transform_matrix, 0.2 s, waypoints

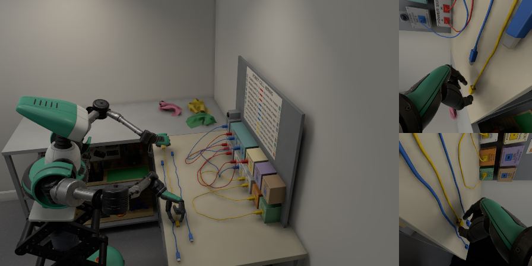R 540 -245 22, -1 -70 -71, 100 -2 0, 10, tips 15 28 124, 16 64 125, 6 43 74, -10 40 66, -21 39 59. L 548 418 26, 1 71 -71, -100 1 -1, 17, tips 15 -24 124, 15 -70 125, 6 -43 74, -10 -40 66, -21 -39 59. Base. Camera 421 -1360 1091, 17 86 -48, 98 -20 -1
right matrix: 0.011 1.000 -0.012 0.540 0.710 -0.016 -0.704 -0.245 -0.704 -0.001 -0.710 0.022; gripper: 0.010; thumb: 0.015 0.028 0.124; index: 0.016 0.064 0.125; middle: 0.006 0.043 0.074; ring: -0.010 0.040 0.066; little: -0.021 0.039 0.059
left matrix: 0.000 -1.000 0.008 0.548 -0.705 0.005 0.709 0.418 -0.709 -0.006 -0.705 0.026; gripper: 0.017; thumb: 0.015 -0.024 0.124; index: 0.015 -0.070 0.125; middle: 0.006 -0.043 0.074; ring: -0.010 -0.040 0.066; little: -0.021 -0.039 0.059
base: 0.000 0.000 0.000

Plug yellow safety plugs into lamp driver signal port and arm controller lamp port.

right matrix: 0.005 1.000 -0.007 0.548 0.710 -0.009 -0.704 -0.245 -0.704 -0.001 -0.710 0.016; gripper: 0.000; thumb: 0.016 0.036 0.122; index: 0.017 0.056 0.121; middle: 0.006 0.044 0.073; ring: -0.010 0.040 0.065; little: -0.021 0.039 0.058
left matrix: -0.001 -1.000 0.009 0.548 -0.705 0.007 0.709 0.418 -0.709 -0.006 -0.705 0.022; middle: 0.006 -0.044 0.074; little: -0.021 -0.038 0.059
